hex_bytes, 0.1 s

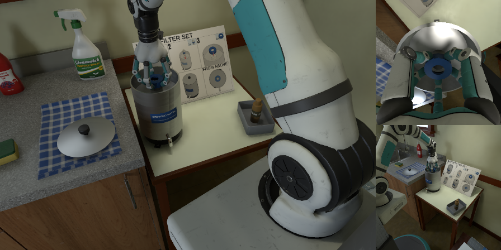R -131 492 743, 0 100 0, 38 0 -93, 50, tips 0 -33 146, 31 -10 146, 19 26 145, -20 27 145, -32 -10 146. Base. Camera 741, -2 69 72, 100 4 0

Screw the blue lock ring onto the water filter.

8007FF846800800800C71800800800800800800800800800800800800800800800800800800
